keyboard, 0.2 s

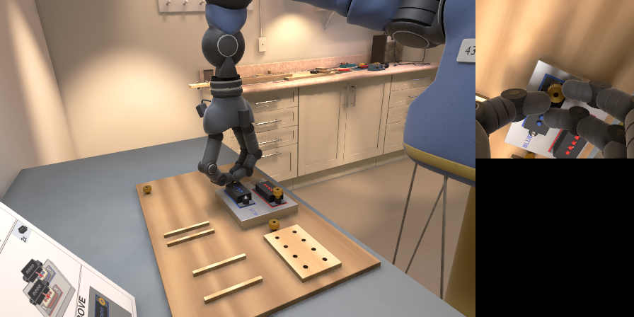R -26 264 567, 0 100 0, 71 0 71, 1, tips 0 -16 159, 15 17 161, -15 -1 155. Camera 319, -2 36 93, 100 6 0

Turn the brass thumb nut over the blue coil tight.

> a3 s1 e21 x1
